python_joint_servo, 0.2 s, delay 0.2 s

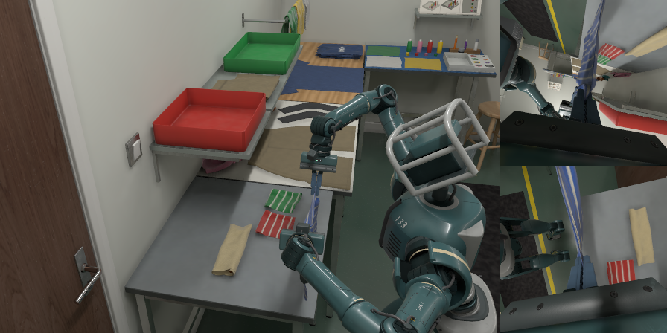R joints 148 38 -120 109 -38 71 -36, 374 -96 282, 3 30 -95, 100 3 4, 2. L joints 136 68 -124 119 -16 49 116, 374 118 284, 2 -91 -41, 100 2 -1, 2. Torso joints 295. Base. Camera 261 1128 1095, 22 -83 -51, -97 -24 -3
right.servo_j([2.580, 0.656, -2.099, 1.903, -0.669, 1.247, -0.622])
right.gripper.move(0.002)
left.servo_j([2.374, 1.189, -2.157, 2.075, -0.276, 0.849, 2.019])
left.gripper.move(0.002)
torso.move(0.295)
base.move(0.000, 0.000, 0.000)

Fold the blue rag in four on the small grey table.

right.servo_j([2.648, 0.580, -2.028, 1.994, -0.750, 1.365, -0.448])
right.gripper.move(0.000)
left.servo_j([2.402, 1.302, -2.178, 2.215, -0.315, 0.808, 2.045])
left.gripper.move(0.000)
torso.move(0.296)
